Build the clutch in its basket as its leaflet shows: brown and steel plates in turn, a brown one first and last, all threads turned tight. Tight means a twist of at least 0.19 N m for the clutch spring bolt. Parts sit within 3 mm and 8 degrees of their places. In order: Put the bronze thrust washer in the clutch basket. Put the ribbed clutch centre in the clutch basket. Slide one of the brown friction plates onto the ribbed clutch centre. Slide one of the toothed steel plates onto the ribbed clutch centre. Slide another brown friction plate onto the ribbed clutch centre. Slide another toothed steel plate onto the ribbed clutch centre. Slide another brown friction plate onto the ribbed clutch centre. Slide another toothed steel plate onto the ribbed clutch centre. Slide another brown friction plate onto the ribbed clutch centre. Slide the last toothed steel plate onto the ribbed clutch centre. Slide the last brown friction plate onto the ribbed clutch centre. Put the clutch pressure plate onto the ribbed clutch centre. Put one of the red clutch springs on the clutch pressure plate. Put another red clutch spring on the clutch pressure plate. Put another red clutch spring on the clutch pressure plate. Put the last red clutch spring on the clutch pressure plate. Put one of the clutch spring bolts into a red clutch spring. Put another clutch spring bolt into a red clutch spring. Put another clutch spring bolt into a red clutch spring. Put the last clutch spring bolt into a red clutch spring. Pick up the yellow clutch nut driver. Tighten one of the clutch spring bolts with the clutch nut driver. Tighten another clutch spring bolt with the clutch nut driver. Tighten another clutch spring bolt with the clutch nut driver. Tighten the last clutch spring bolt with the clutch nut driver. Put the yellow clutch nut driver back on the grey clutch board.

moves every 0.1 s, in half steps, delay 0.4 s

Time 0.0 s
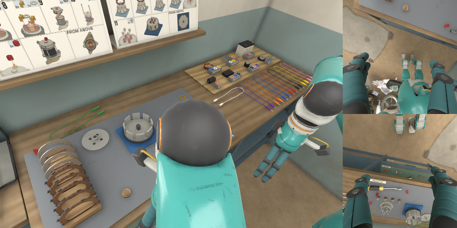C546 R581613321499600500439499421126t500425646i512574647m488574647e633569374 L507595281499600501561500579126t500575645i512426647m488426647e516561210

hold
B501501499
B505505497
B510509495
B514514492
B518519489
B523523487
B527525485
B530529483
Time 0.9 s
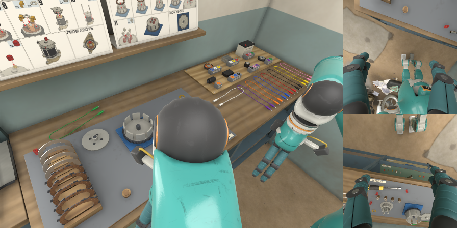C546 R579613322499600500438499421126t500425646i512574647m488574647e631569374 L505595281499600501561500579126t500575645i512426647m488426647e513561210

B533532481
B535534480
B537535479
B537536479
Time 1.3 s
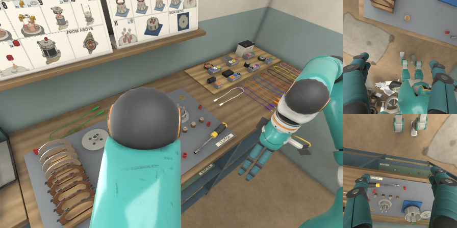C546 R568613322499600500435499424126t500425646i512574647m488574647e623569372 L493595284499600501564500577126t500575645i512426647m488426647e498561213

B538536479
B538536479
B538536479
B536535479
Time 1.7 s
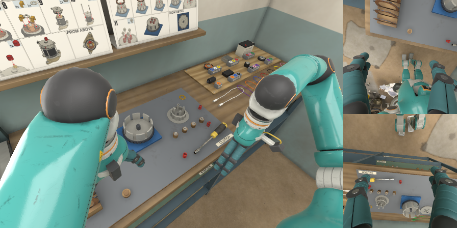C546 R552613324499600500431499428126t500425646i512574647m488574647e609569371 L474595291499600501569500573126t500575645i512426647m488426647e476561220

B534532480
B531530482
B528528484
B525524486
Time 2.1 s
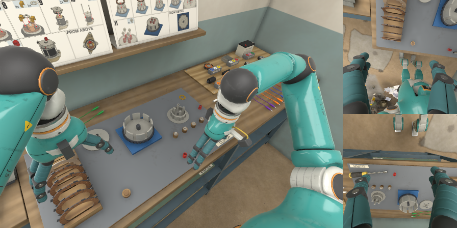C546 R534613327499600500426499432126t500425646i512574647m488574647e594569370 L454595299500600501573500568126t500575645i512426647m488426647e451561228

B521520488
B517516490
B512512493
B508508496
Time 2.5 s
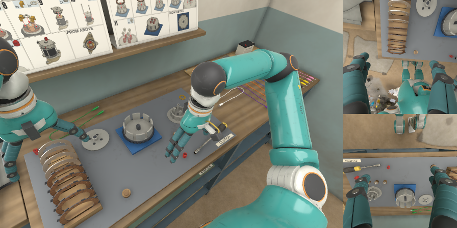C546 R519613331499600500423499436126t500425646i512574647m488574647e582569370 L438595307500600501577500564126t500575645i512426647m488426647e431561236

hold
hold
hold
hold
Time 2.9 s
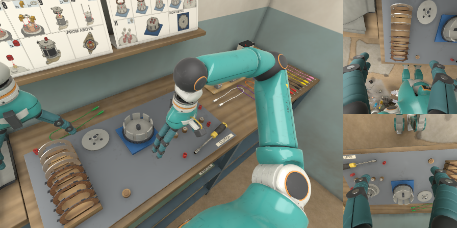C546 R511613333499600500421499439126t500425646i512574647m488574647e575569370 L430595312500600501579500561126t500575645i512426647m488426647e421561241

hold
hold
hold
hold
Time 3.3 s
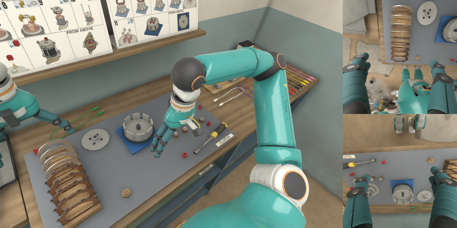C546 R511613333499600500421499439126t500425646i512574647m488574647e575569370 L429595312500600501579500561126t500575645i512426647m488426647e419561242

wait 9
Rt500508500i500492500m500492500 L497512501500484500500t500492500i500509500m500509500
Rt500512500i500488500m500488500 L496524505500466500500t500488500i500512500m500512500
Rt500511500i500489500m500489500 L492534507500452500500t500489500i500511500m500511500
Rt500508499i500490499m500490499 L490538507500444500500t500491500i500511500m500511500
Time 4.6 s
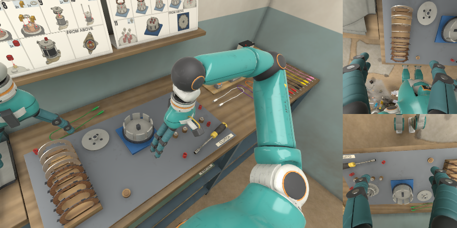C546 R511613333499600500421499439126t500425646i512574647m488574647e575569370 L429595312500600501579500561126t500575645i512426647m488426647e419561242

Rt500507500i500489500m500489500 L490540507500442500500t500493500i500511500m500511500
Rt500506500i500489500m500489500 L492540507500442500500t500494500i500511500m500511500
Rt500506500i500488500m500488500 L492540507500442500500t500494500i500511500m500511500
Rt500507499i500489496m500489496 L490542507500440500500t500494500i500511500m500511500
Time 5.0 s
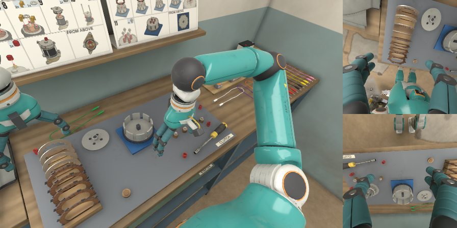C546 R511613333499600500421499439109t500436646i512562647m488562647e575569370 L428599313500600501564500577110t500564646i512437647m488437647e419562241

Rt500508500i500489492m500489492 L490542508500440500500t500493500i500511500m500511500
Rt500508500i500487485m500487485 L490542507500442500500t500492500i500511500m500511500
Rt500509497i500495493m500495493 L492540507500442500500t500491500i500512500m500512500
Rt500509493i500496493m500496493 L492538507500442500500t500491500i500512500m500512500
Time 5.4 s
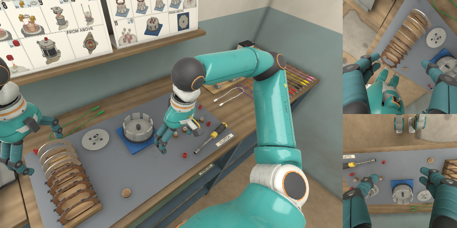C546 R511613333499600500421499439088t500444646i512549647m488549647e575569370 L426608315500600500525500597088t500556646i512450647m488450647e417564241

Rt500509490i500498496m500498496 L492540507500442500500t500491500i500512500m500512500
Rt500507490 L490538507500446500500t500490500i500513500m500513500
Rt500504494 L493528506500458500500t500489499i500513499m500513499
Rt500502495 L497518503500472500500t500488499i500506499m500506499
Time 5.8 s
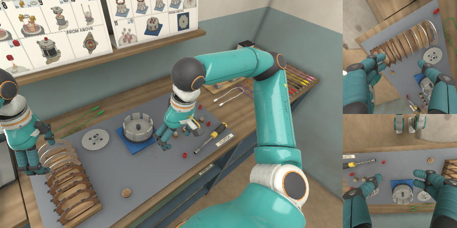C546 R511613333499600500421499439063t500454645i512534635m488534635e575569370 L424617316500600500481500598066t500547646i512464647m488464647e416566242

Rt500502497 L499510502500486500500t500487500i500506500m500506500
Rt500502502i500498499m500498499 Lt500488500i500504500m500504500
Rt500500502i500501500m500501500 Lt500489500
Rt500501499i500499500m500499500 Lt500492498i500508498m500508498
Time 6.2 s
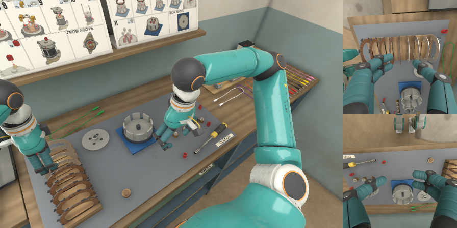C546 R511613333499600500421499439050t500465634i512532631m488532631e575569370 L422625318500600500445500583039t500535646i512479647m488479647e415568243

Rt500501496i500501500m500501500 Lt500497500i500501500m500501500
R499500502 Lt500493498i500505499m500505499
R498502504502500501500 Lt500499501i500497501m500497501
R496504509504498502500
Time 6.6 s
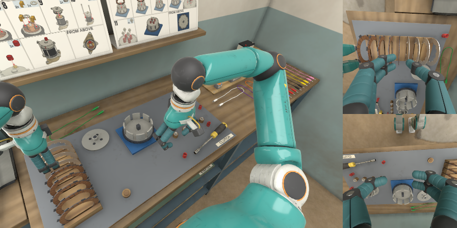C546 R511613333499600500421499439048t500466633i512531630m488531630e575569370 L422626318500600500440500580019t500520646i512484647m488484647e415568243

R493506515505498502500
R491508520507496503500e504500500 Lt500501500
R489512524508496506500e507498499
R489512530512496508500e509500500
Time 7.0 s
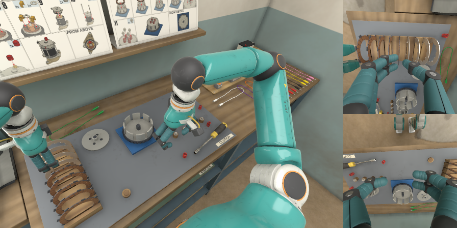C546 R511613333499600501421500439048t500467629i512532630m488532630e575569370 L422626318500600500440500580008t500514644i512488646m488488646e415568243

R486512535515494507500e506500501
R484514539517492506500e506500501
R484514545519490506500e509500500
R484514550521488507500e511502500
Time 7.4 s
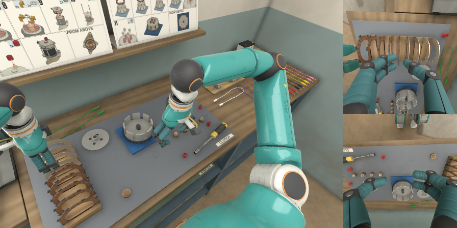C546 R509615338496600506422500437048t500467629i512532630m488532630e575570370 L422626318500600500440500580013t500516645i512485647m488485647e415568243

R484514554523488508500e511502500
R484514559524488506500e513502501
R485512561526484505500e513504501
R485510566531482503500e513504501
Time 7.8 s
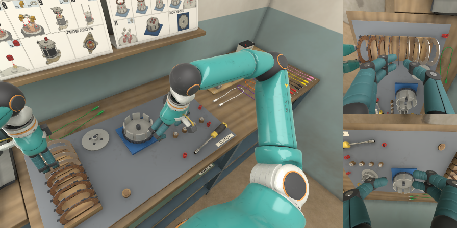C546 R505618347490598518426505433048t500467629i512532630m488532630e577570371 L422626318500600500440500580013t500516645i512485647m488485647e415568243

R488508569534482502500e513504501
R488504569534480502500e515504500
R491502568536478499500e517504501
R493500569539476496500e517504501
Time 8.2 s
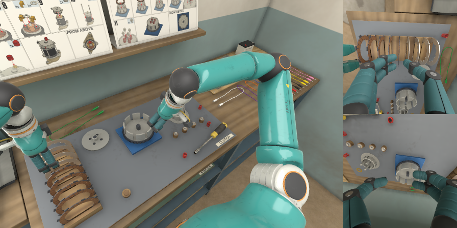C546 R501621360483593533433514427048t500467629i512532630m488532630e579570371 L422626318500600500440500580014t500516645i512485647m488485647e415568243

R493496569542474495500e518504499
R494494567544472491500e520504500
R495492564544472489500e517508501
R497488560546470486500e520506500
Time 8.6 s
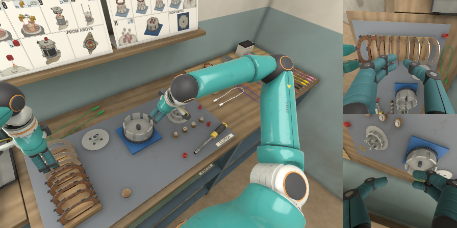C546 R499622375476581553444533424048t500467629i512532630m488532630e582571371 L422626318500600500440500580014t500516645i512485647m488485647e415569243

R498488552548470482500e520506500
R496486547549468478500e520508500
R497488540550468477500e522512501
R497488531553468476500e522508499
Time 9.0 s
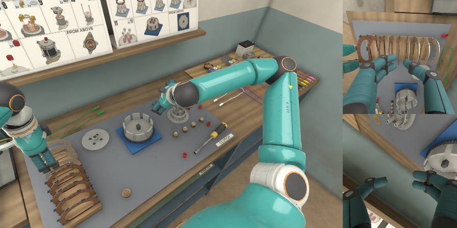C546 R497620391468563571462560430048t500467629i512532630m488532630e586572371 L422626318500600500440500580014t500516645i512485647m488485647e415568243

R498488523554466472500e523508497
R497488512553466469500e525508498
R497492503554466468500e525510498
R496496494556466468500e523510497
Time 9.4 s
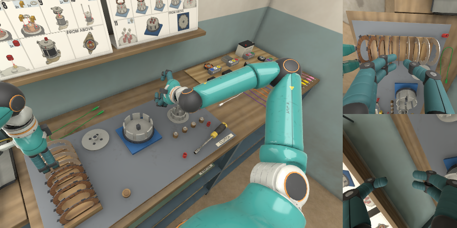C546 R496617401458540581488586451048t500467629i512532630m488532630e591574371 L422626318500600500440500580014t500516645i512485647m488485647e415568243

R493500481557464467500
R482502463557460467500e521508498
R459506435552448469500e512502497
R432506408539434472500e500492496
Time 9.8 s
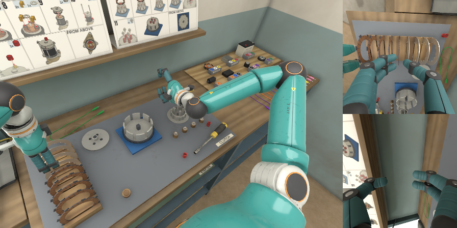C546 R495614405444518581517598490048t500467629i512532630m488532630e596576371 L422626318500600501440500580014t500516645i512485647m488485647e415568243

R424510393522432477500e488484497
R429512391505436478500e479480497
R438512395493442477500e476478496
R447510404480450476500e473476497
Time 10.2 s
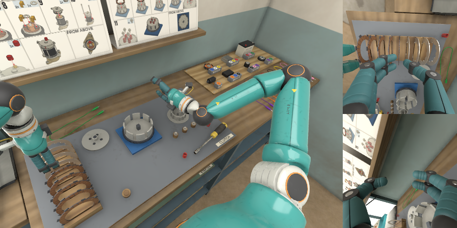C546 R490614396423503564535585539048t500467629i512532630m488532630e600577370 L422626318500600500440500580014t500516645i512485647m488485647e415568243

R456508412472456474500e471478496
R467502423466464474500e471480496
R477498435464470473500e476484496
R485494451464476473500
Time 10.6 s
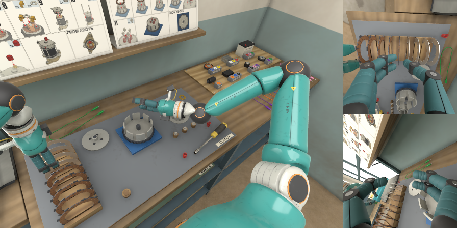C546 R474617372404514522525576560048t500467629i512532630m488532630e595573370 L422626318500600500440500580014t500516645i512485647m488485647e415568243

R496496476468482470500
R508498501472488470500e498508505
R519502526478496470500e505516509
R526508549484504468500e511520509
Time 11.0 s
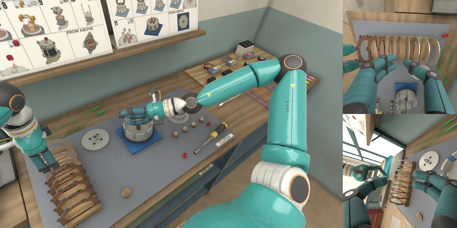C546 R467618354407534489525584549048t500467629i512532630m488532630e589569369 L422626318500600500440500580014t500516645i512485647m488485647e415568243

R535514564485510465500e511522509
R541516574488516464500e512520508
R550516580491520463500e513518506
R557516583491526463500e513518506
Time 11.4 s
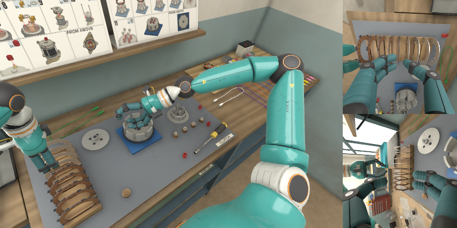C546 R468618353418550473541585534048t500467629i512532630m488532630e588570369 L422626318500600500440500580014t500516645i512485647m488485647e415568243

R562516585491530461500e513518506
R567514585493534462500e511516505
R572512583494536464500e512514503
R574510580493538466500e512514503
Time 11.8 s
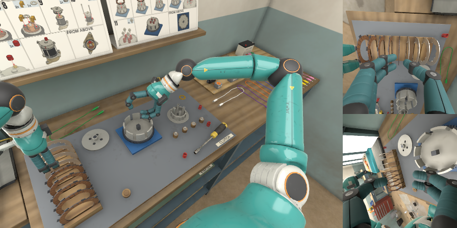C546 R477622368431568476565573520048t500467629i512532630m488532630e591574371 L422626318500600500440500580014t500516645i512485647m488485647e415568243

R578508575495540467500e509514504
R580506569495540467500e510512502
R581504563496540470500e508508501
R579500558497540472500e511510500
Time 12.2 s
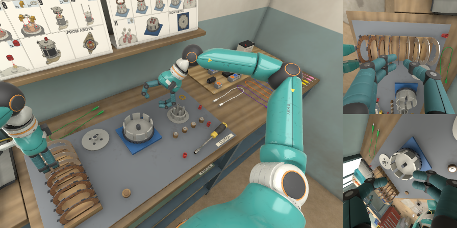C546 R492625387447584486585553497048t500467629i512532630m488532630e594578372 L422626318500600500440500580014t500516645i512485647m488485647e415569243

R577500548496538474500e508510501
R575500543496538476500e506506501
R569498536497536479500e506504501
R564496529498532479500e506506501
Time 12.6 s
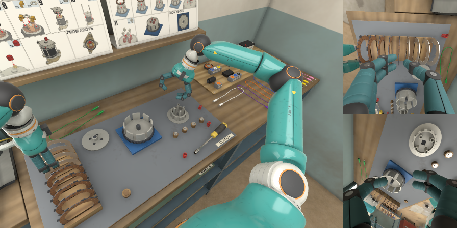C546 R510627403466594496589531468048t500467629i512532630m488532630e597581373 L422626318500600500440500580014t500516645i512485647m488485647e415568243

R559494525498528481500e504504500
R554496520497526483500e504506500
R545496516498524486500e504506500
R538496513499520488500
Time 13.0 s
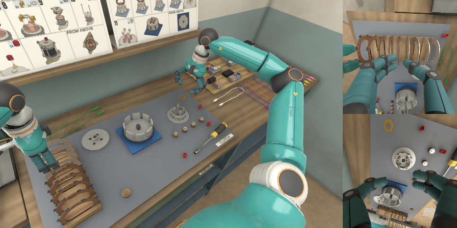C546 R527627413482598500580515443048t500467629i512532630m488532630e599583373 L422626318500600500440500580014t500516645i512485647m488485647e415568243

R531496510500516491500
R524498506499512493500
R515498505500508496500
R510500502
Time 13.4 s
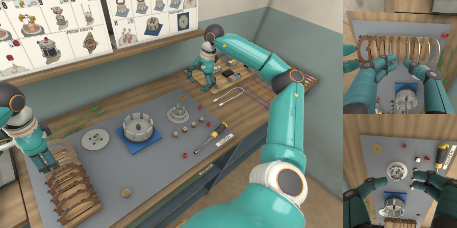C546 R539626418494600500568504427048t500467629i512532630m488532630e600584373 L422626318500600500440500580014t500516645i512485647m488485647e415568243

hold
R500500500
hold
hold
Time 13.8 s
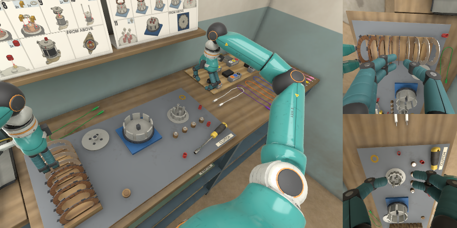C546 R544625419499600500561500421048t500467629i512532630m488532630e601584373 L422626318500600500440500580014t500516645i512485647m488485647e415568243

R489520515
R478542529
R468558542
R462566549
R461570552
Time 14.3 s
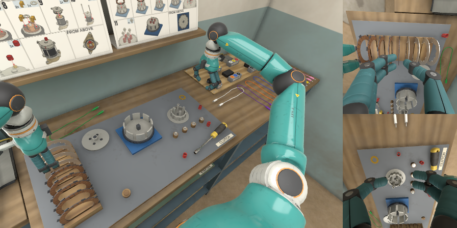C546 R545626420499600500561501421048t500467629i512532630m488532630e601584373 L422626318500600500440500580014t500516645i512485647m488485647e415568243

R461572552501500498500
R461572552
R462568549
R472562538
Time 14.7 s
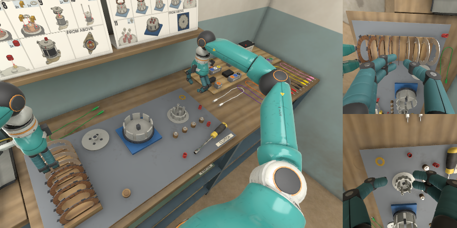C546 R537639429500600500561500421048t500467629i512532630m488532630e592588376 L422626318500600500440500580014t500516645i512485647m488485647e415568243

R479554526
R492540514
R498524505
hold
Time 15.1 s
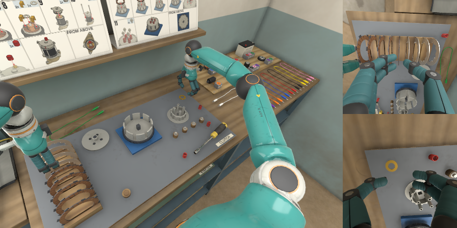C546 R529654440501600499561499421048t500467629i512532630m488532630e575596380 L422626318500600500440500580014t500516645i512485647m488485647e415568243

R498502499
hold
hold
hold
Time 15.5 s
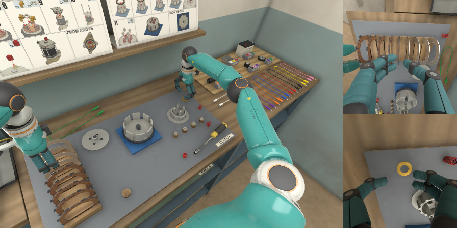C546 R527662443501600500561499420048t500467629i512532630m488532630e569602381 L422626318500600500440500580014t500516645i512485647m488485647e415568243

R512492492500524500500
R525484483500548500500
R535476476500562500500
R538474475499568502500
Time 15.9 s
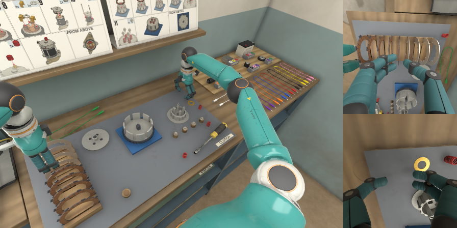C546 R527662443501600500561500420048t500467629i512532630m488532630e569602381 L422626318500600500440500580014t500516645i512485647m488485647e415568243

R531480481499558502500
R519488487500540500500
R508494493500520500500
R503498497
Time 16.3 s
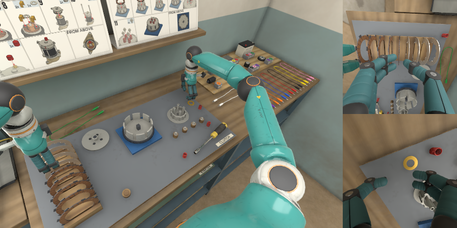C546 R533658439500600500529500404048t500467629i512532630m488532630e577598381 L422626318500600500440500580014t500516645i512485647m488485647e415568243

hold
R500500500
hold
hold
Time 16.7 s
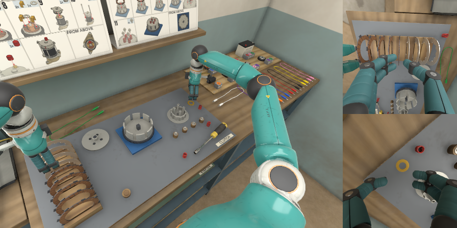C546 R537655436500600500503500400048t500467629i512532630m488532630e585596380 L422626318500600500440500580014t500516645i512485647m488485647e415568243

R506504496
R510510492
R510518492
R507528494
R505534498
R503536499
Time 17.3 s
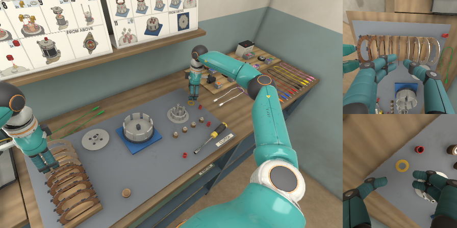C546 R537656436500600500504500400048t500467629i512532630m488532630e586596379 L422626318500600500440500580014t500516645i512485647m488485647e415568243

R500526500
R498518499
hold
R500502500
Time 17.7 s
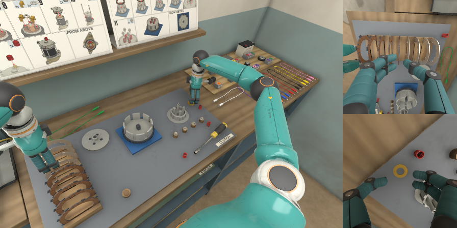C546 R539661435500600500504500400048t500467629i512532630m488532630e589597379 L422626318500600500440500580014t500516645i512485647m488485647e415568243

hold
hold
R500502500
R500506500
